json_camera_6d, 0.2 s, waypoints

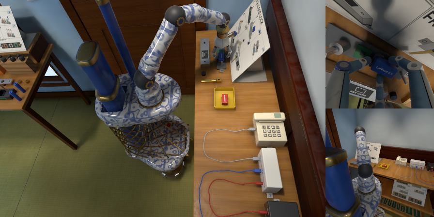R 362 -335 1411, 17 54 83, -8 84 -53, 47, tips 0 -31 146, 27 16 146, -27 16 147. Base. Camera 1097, -16 -52 -84
{"arm": {"position": [0.362, -0.335, 1.411], "rotation": [0.982, -0.021, -0.188, -0.084, 0.844, -0.530], "gripper": 0.047, "thumb": [0.000, -0.031, 0.146], "index": [0.027, 0.016, 0.146], "middle": [-0.027, 0.016, 0.147]}, "base": [0.000, 0.000, 0.000]}

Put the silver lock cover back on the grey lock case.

{"arm": {"position": [0.362, -0.335, 1.411], "rotation": [0.982, -0.021, -0.189, -0.083, 0.844, -0.529], "gripper": 0.050, "thumb": [0.000, -0.033, 0.147], "index": [0.029, 0.017, 0.146], "middle": [-0.028, 0.016, 0.147]}, "base": [0.000, 0.000, 0.000]}
